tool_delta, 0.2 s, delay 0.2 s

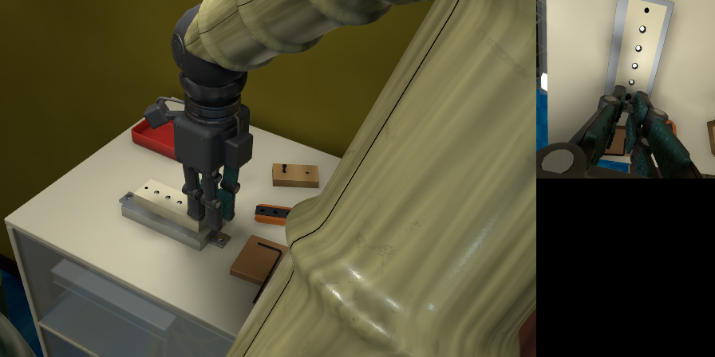R -38 512 569, 0 100 0, 57 0 82, 13. Camera 1446, 4 63 78, 100 -7 0

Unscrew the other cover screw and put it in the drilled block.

R500498501500500512487
